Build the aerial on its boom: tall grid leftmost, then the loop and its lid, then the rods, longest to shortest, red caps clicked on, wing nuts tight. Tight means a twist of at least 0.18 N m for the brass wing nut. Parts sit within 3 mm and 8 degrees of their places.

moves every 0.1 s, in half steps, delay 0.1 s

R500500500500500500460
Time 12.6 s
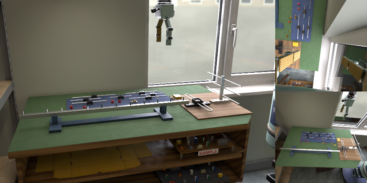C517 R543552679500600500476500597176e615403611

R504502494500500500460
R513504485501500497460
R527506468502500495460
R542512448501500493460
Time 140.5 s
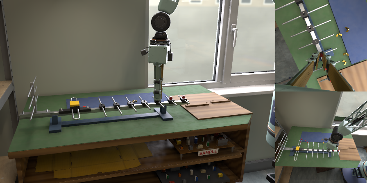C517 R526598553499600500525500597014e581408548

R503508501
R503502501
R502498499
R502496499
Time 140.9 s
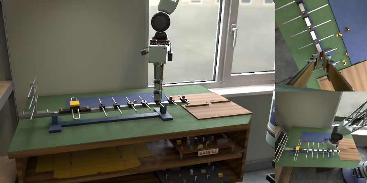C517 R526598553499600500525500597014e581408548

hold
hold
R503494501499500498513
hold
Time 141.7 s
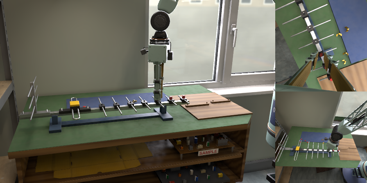C517 R527597553500600500525500597027e582408548

R486468502500498500500
R466458507500494500500
R435466512500488500500
R406486515500482500500
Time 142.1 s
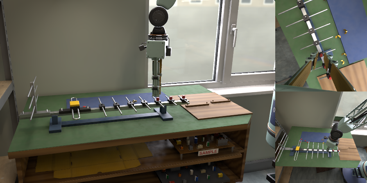C517 R523591553500600500524500597027e584406548

R383506518500478500500
R376512522500476500500
R376512522501476502500
R374514523500476504500
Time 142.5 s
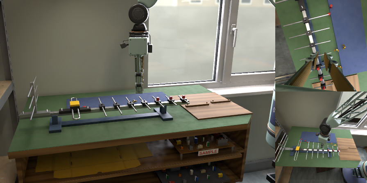C517 R501590557502600500509500600027e575414550

R373514521501478506500
R374514523501478506500
R375514520501476506500
R376514522501476506500
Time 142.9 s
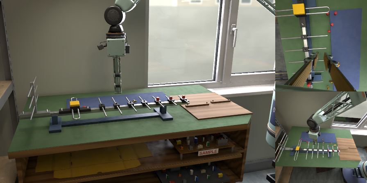C517 R475592561502600500492501600027e562430553

R383518518501478506500
R396526517501480506500
R422538512501484506500
R451548507
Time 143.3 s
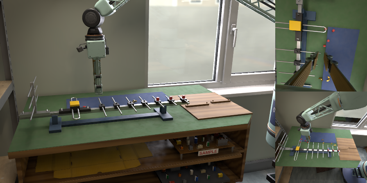C517 R454594565503600499477501597027e549449555

R476546505
R490534502
R498520501
R500510500
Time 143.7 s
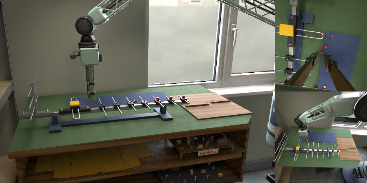C517 R444603567502600500472501596027e544459556

R500506500
hold
hold
R500508500
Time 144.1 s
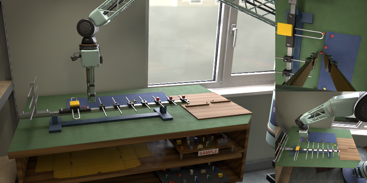C517 R445605567500600500473500596027e545459556

R500518500
R501532502
R503540501
R503540501
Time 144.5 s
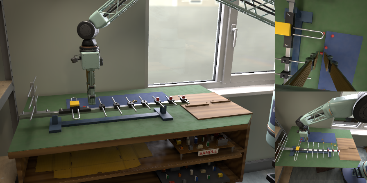C517 R445609567500600500473500596027e544461556

R502534499
R500524500
R500514500
hold
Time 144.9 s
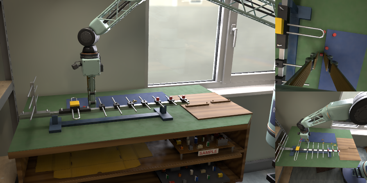C517 R445616567500600500473500596027e542465556

hold
R500502500500500500473
hold
R500500500
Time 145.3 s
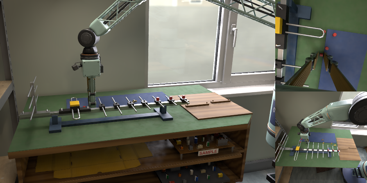C517 R445616567500600500473500596027e542465556

hold
hold
hold
R500498500
R500488500
